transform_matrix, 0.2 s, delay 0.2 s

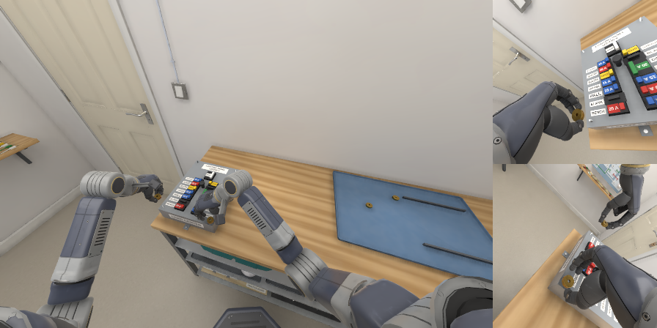R 440 121 98, 0 0 -100, 23 97 0, 37, tips 14 20 124, 24 72 126, 6 72 125, -10 40 66, -22 39 60. L 515 325 144, 0 0 -100, -100 1 0, 17, tips 14 -31 124, 24 -63 125, 6 -63 126, -10 -43 56, -22 -42 51. Base. Head -3 43. Camera 116 -2 672, 73 -4 -68, -5 -100 0
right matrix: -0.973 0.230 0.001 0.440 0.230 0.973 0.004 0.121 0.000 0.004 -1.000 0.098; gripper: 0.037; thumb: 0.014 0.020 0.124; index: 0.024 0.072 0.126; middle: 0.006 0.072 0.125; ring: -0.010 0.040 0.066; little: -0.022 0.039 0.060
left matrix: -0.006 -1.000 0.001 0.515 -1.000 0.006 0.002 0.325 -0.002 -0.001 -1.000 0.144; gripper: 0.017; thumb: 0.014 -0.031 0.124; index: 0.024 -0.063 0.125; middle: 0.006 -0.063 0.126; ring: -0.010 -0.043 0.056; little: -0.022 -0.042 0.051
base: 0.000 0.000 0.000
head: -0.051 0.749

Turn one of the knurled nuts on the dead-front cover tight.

right matrix: -0.973 0.230 0.000 0.441 0.230 0.973 0.004 0.120 0.001 0.004 -1.000 0.137; gripper: 0.035; thumb: 0.015 0.021 0.125; little: -0.021 0.039 0.060
left matrix: -0.006 -1.000 -0.001 0.515 -1.000 0.006 0.002 0.325 -0.002 0.001 -1.000 0.144; gripper: 0.002; thumb: 0.015 -0.042 0.121; index: 0.023 -0.056 0.123; middle: 0.006 -0.057 0.124; ring: -0.010 -0.042 0.056
